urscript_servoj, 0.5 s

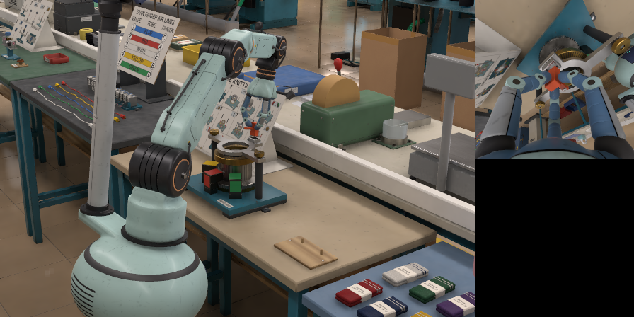R joints -27 42 53 2 91 -165, 497 285 219, -25 -1 -97, -95 -20 25, 16, tips 0 -15 146, 13 8 146, -16 8 146. Torso joints 260. Base. Camera -888 -1428 937, 57 74 -35, 79 -61 0
servoj([-0.4757, 0.7264, 0.9233, 0.0414, 1.5841, -2.8737])
rq_move(226)
set_thumb([0.000, -0.015, 0.146])
set_index([0.013, 0.008, 0.146])
set_middle([-0.016, 0.008, 0.146])
set_torso([0.260])
set_base([0.000, 0.000, 0.0000])

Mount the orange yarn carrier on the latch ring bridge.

servoj([-0.4770, 0.8251, 0.7675, 0.0400, 1.7115, -2.8627])
rq_move(254)
set_thumb([-0.001, -0.006, 0.141])
set_index([0.006, 0.006, 0.143])
set_middle([0.000, -0.003, 0.136])
